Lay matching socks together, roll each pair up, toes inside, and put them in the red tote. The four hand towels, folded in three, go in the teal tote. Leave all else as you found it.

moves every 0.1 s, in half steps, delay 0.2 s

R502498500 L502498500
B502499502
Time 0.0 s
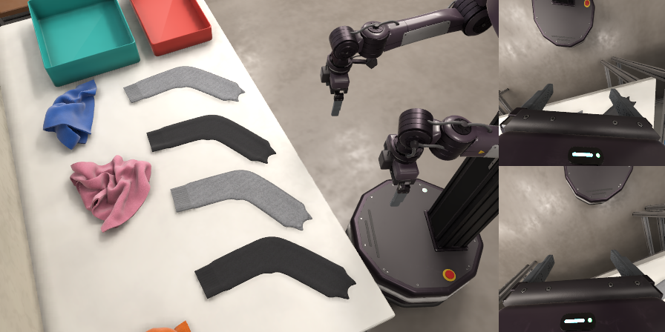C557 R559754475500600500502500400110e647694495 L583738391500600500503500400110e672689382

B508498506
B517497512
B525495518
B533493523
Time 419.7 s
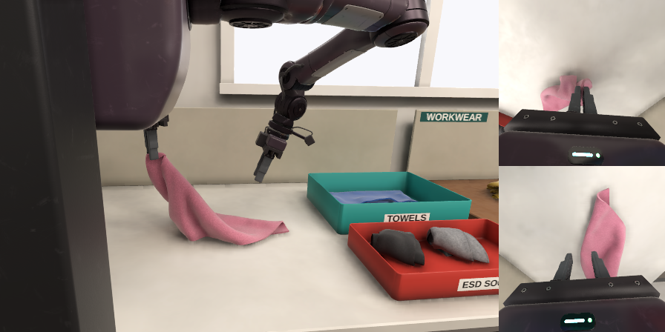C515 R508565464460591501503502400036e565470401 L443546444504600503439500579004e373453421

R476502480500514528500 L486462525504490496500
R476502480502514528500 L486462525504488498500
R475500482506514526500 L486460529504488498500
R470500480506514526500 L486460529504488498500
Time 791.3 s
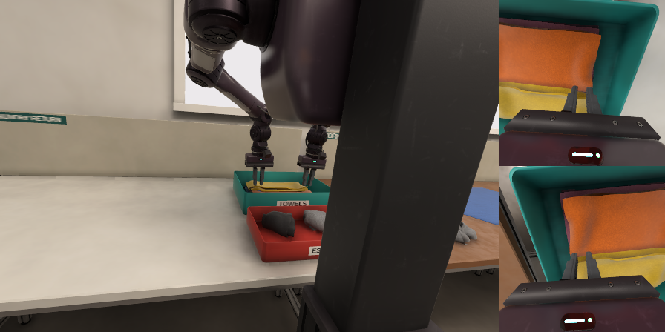C514 R570577485494600503402495479016e628481439 L516577473504600506402505479016e466474422

R498500482 L502500482
hold
R500498498 L498500498
hold
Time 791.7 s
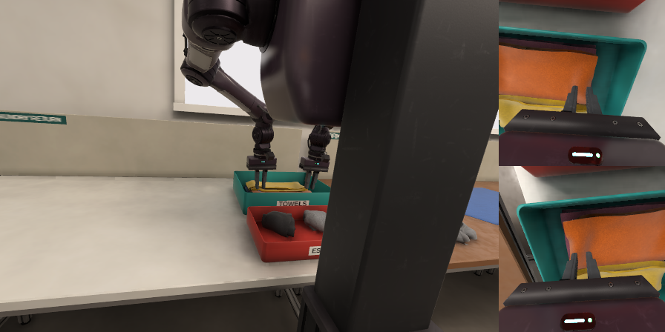C514 R571578478494600503402495479016e632482437 L518577466504600504402505479016e464473421

hold
hold
R498498498
hold
L498498498
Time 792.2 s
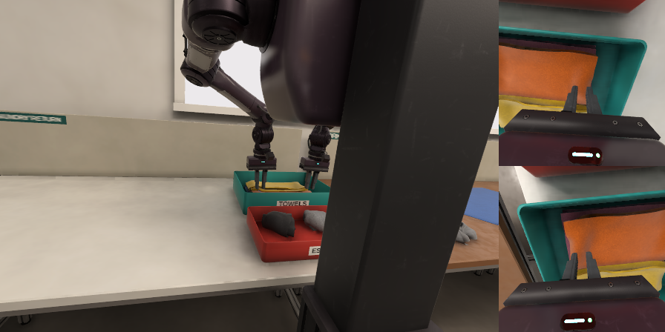C514 R571578478494600503402495479016e632482437 L518577466504600504402505479016e464473421

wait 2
R500504492498500500500 L500504492
R500510488 L502512488
R500516486498498498500 L502518486498500498500
R502520486496498498500 L502520488
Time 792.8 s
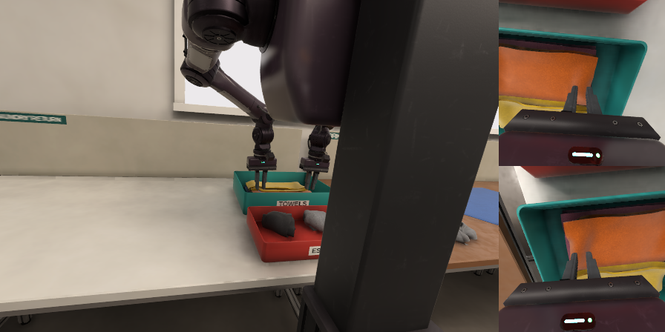C514 R571579477494600502402494480016e632482437 L518578465504600504402505479016e464473421

R502520490 L500520492
R502518494e492502504 L498520494
R504516496 L496518494
R504514498 L494516496
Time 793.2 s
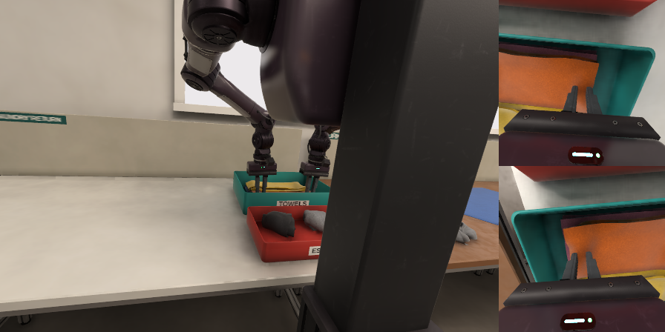C514 R571583475495600500402495479016e631484437 L518583464505600503402506479016e464476421

R504512498 L492512496500500500500
R504508498 L492508496
R506504498 L490504496
R508502498 L490502496
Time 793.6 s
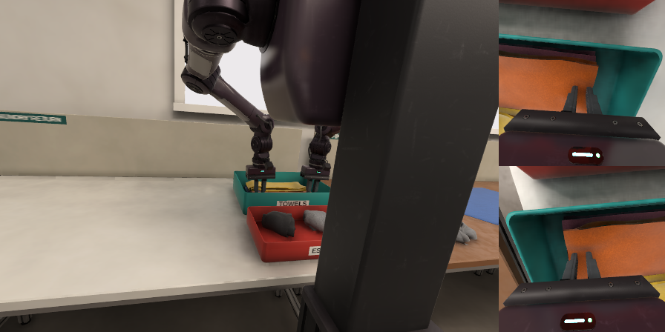C514 R573586475495600500402495479016e631485437 L518586463505600503402506479016e465479420

R506500500 L492502496
R504498500 L492500496
R502498498
hold
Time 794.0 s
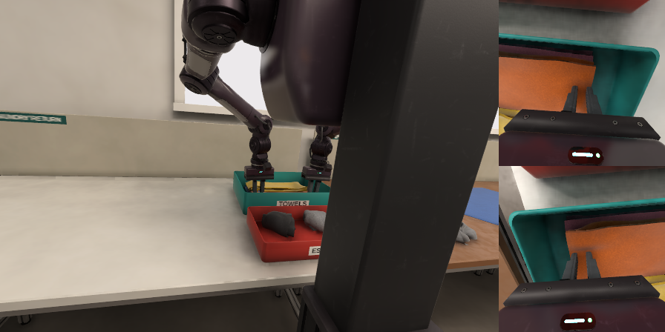C514 R574587476495600500402495479016e631485436 L516587463505600503402506479016e464479420

hold
R500494498 L496494496
R500486498502500500500 L496488496
R500476498 L496478498
R500466496 L498468498
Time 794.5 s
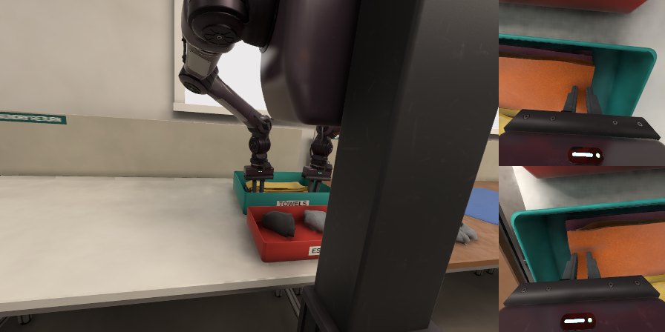C514 R574587476495600500402495479016e632485436 L516586463505600503402506479016e463479420

R498456496502500502500 L500458498e496474504
R496450496 L500450498502500500500
R494444498502500502500 L502442498
R496440498 L502440498502500498500
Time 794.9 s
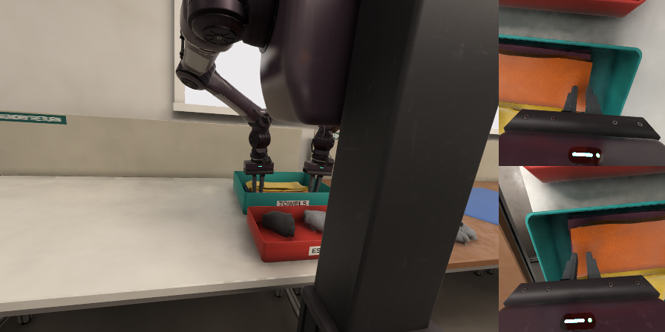C514 R575578476494600502402494479016e636481435 L515579463505600503402506479016e460473420

R496438498502500502500 L502438500502500498500
R496438498502500502500 L500438500504500498500
R496436498502500502500 L502438500e490462498
R496438500504500502500e506464504 L500438500504500500500e494464496
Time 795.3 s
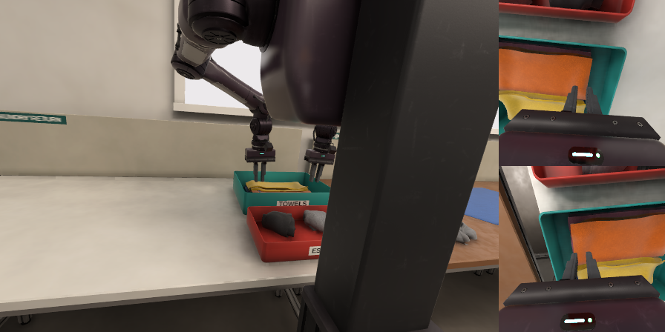C514 R574567476492600503403493479016e638477434 L516567463506600505402507479016e457468419

R496448500e502460506 L500448500e496476500
R496462498502500502500e500466506 L498462498502500498500e496484500
R498480498 L498480498
hold
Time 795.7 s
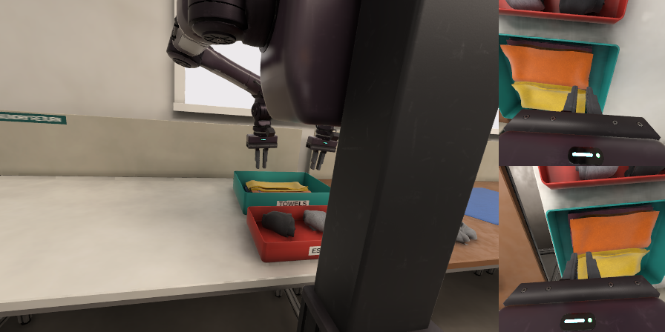C514 R573554476491599505403492478016e641470434 L516554464506599508402508479016e454461418

R498498498
hold
L498500498
hold
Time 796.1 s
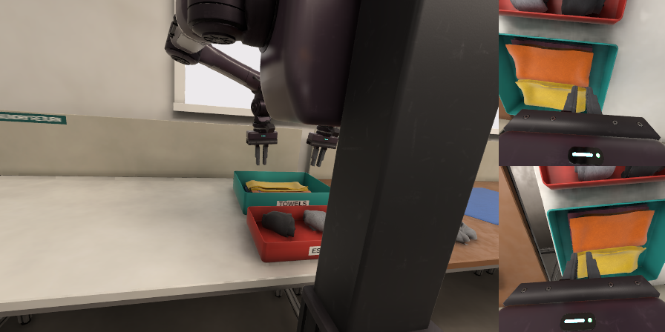C514 R573552476490599506403491479016e641468434 L516552464507599508403509479016e454460418

R498496492500500500540 L494496490500500500540
R498494482500500500540 L488494480500500500540
R497488468500500498540 L479490466500500502540
R495484456500500498540e508480496 L471486451500500502540
